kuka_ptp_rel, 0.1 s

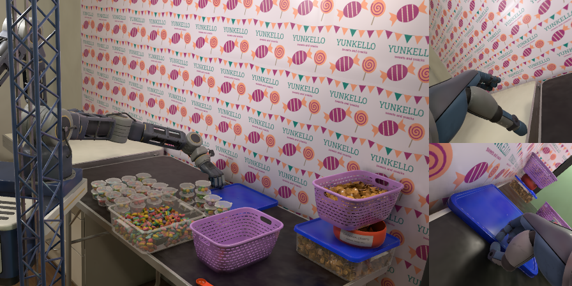R joints 13 101 -80 49 -139 -60 -85, 639 -635 6, -3 -24 -97, -70 -69 19, 2, tips 15 26 91, 16 44 91, 6 37 55, -8 34 49. L joints -23 40 -11 129 -17 -65 32, 719 -59 196, 44 -49 -75, -82 11 -56, 81, tips 13 11 103, 18 -89 104, 3 -89 105, -11 -90 102. Torso joints 486. Camera -1113 -718 688, 96 6 -27, 8 -99 7

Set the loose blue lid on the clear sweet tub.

R: PTP_REL {A1 -0.18, A2 -1.81, A3 1.16, A4 2.04, A5 0.93, A6 0.79, A7 -2.35}
R: GRIP(0.0)
R: SET_thumb({thumb_x -0.9, thumb_y -3.0, thumb_z 1.1})
R: SET_index({index_x 0.0, index_y 1.2, index_z 1.4})
R: SET_middle({middle_x 0.0, middle_y 1.1, middle_z -1.5})
